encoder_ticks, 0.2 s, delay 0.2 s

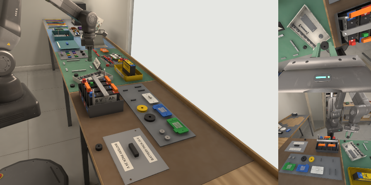R joints -8 30 94 0 56 -145, 509 -4 1033, 0 0 -100, -46 -89 0, 27. Torso joints 519. Base. Camera -27 -1010 1433, 60 64 -48, 75 -66 8
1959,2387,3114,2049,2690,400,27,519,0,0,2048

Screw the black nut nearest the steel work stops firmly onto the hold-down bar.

2084,2367,3148,2044,2676,169,0,519,0,0,2048
